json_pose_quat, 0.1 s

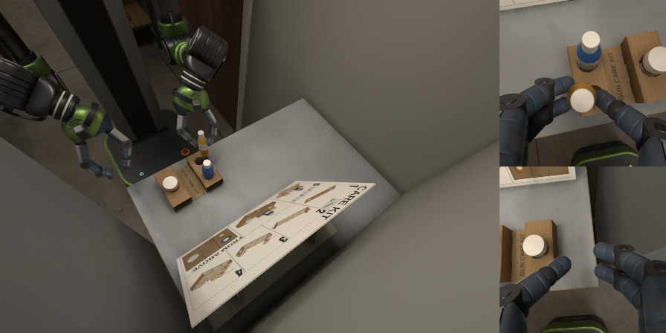R 545 -138 162, 59 0 -81, 0 -100 0, 22, tips 0 -20 146, 12 19 146, -12 19 146. L 558 82 123, 55 -12 -83, -26 -96 -3, 19, tips 0 19 145, 12 -17 147, -12 -18 146. Base. Camera 922 -67 687, -35 33 -88, 57 82 9
{"right": {"position": [0.545, -0.138, 0.162], "rotation": [0.000, 0.951, -0.002, 0.309], "gripper": 0.022, "thumb": [0.000, -0.020, 0.146], "index": [0.012, 0.019, 0.146], "middle": [-0.012, 0.019, 0.146]}, "left": {"position": [0.558, 0.082, 0.123], "rotation": [0.023, 0.947, -0.131, 0.292], "gripper": 0.019, "thumb": [0.000, 0.019, 0.145], "index": [0.012, -0.017, 0.147], "middle": [-0.012, -0.018, 0.146]}, "base": [0.000, 0.000, 0.000]}

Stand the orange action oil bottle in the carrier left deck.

{"left": {"position": [0.559, 0.061, 0.116], "rotation": [0.028, 0.942, -0.152, 0.296], "gripper": 0.004, "thumb": [0.000, 0.008, 0.141], "index": [0.012, -0.006, 0.143], "middle": [-0.012, -0.009, 0.143]}}
